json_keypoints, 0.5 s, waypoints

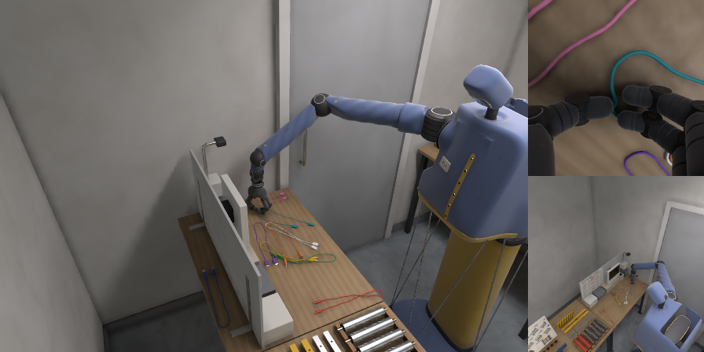R 825 -612 9, 1 2 -100, -80 60 1, 6, tips 0 -14 158, 15 16 159, -15 13 160. Base. Camera 1190 1034 1389, -20 -80 -56, -97 26 -3
{"arm": {"points": [823.8, -614.3, 129.4, 835.5, -619.5, 9.4, 814.7, -603.7, 9.6], "thumb": [0.0, -14.5, 158.0], "index": [15.2, 15.7, 159.4], "middle": [-15.2, 12.7, 159.6]}, "base": [0.0, 0.0, 0.000]}

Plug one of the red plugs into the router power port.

{"arm": {"points": [823.8, -614.5, 132.3, 841.8, -624.6, 12.3, 808.2, -599.1, 12.5], "thumb": [0.0, -23.4, 159.2], "index": [15.2, 21.6, 160.3], "middle": [-15.2, 21.8, 160.6]}, "base": [0.0, 0.1, 0.000]}
